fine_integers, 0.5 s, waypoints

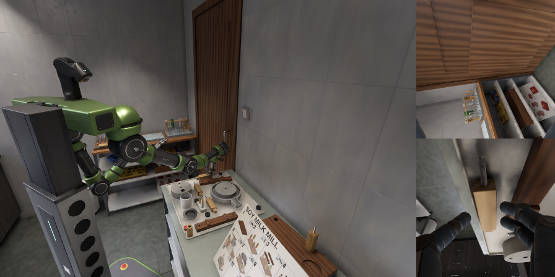R 703 -256 58, -28 24 -93, -65 -76 0, 39, tips 0 -29 145, 12 27 146, -12 28 146. L 598 58 187, 90 -28 -33, -30 14 -94, 126, tips 0 103 127, 12 -102 129, -12 -102 129. Base. Camera -405 -867 805, 82 45 -36, 48 -88 -1
70328,-25555,5757,-27809,10178,5378,3931,0,-2899,14547,1151,2734,14626,-1151,2750,14645,59796,5763,18700,-12126,17249,-11919,12610,0,10283,12692,1152,-10212,12882,-1151,-10212,12882,0,0,0

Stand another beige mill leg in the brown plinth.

70215,-25796,2981,-27788,10177,5396,2845,0,-2399,14547,1152,2282,14628,-1152,2250,14645,59824,5765,18673,-12120,17247,-11918,12610,0,10283,12713,1152,-10237,12860,-1152,-10237,12860,6,-5,1
